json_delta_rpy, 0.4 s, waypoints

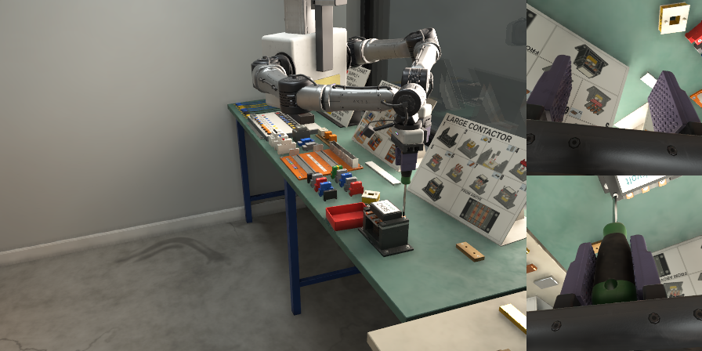R 689 -296 263, 0 0 -100, -83 56 0, 31. L 573 -106 259, 1 -6 -100, -99 -13 0, 75. Base. Camera 1372 -1295 763, -73 55 -40, 63 78 -7

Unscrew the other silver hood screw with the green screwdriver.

{"right": {"position": {"x": -1.9, "y": 2.9, "z": -0.7}, "rotation": {"roll": -0.1, "pitch": 0.1, "yaw": -56.0}, "grip": 0.00}, "left": {"position": {"x": -0.1, "y": -0.1, "z": -1.2}, "rotation": {"roll": 0.0, "pitch": 0.1, "yaw": 0.0}}, "base": {"forward": -0.1, "left": 0.0, "turn_left": 0.0}}
